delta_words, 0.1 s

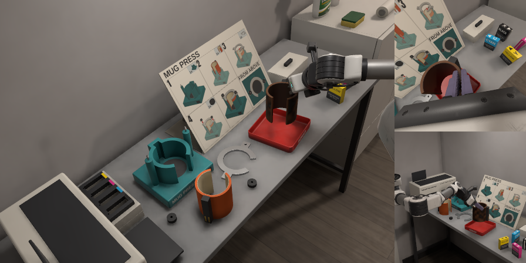R 231 639 885, -18 69 70, 96 -2 27, 7. Base. Camera 816, -8 66 74, 99 12 0

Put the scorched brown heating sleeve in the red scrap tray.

R down 27 tipaway 0 close 7 B500500500
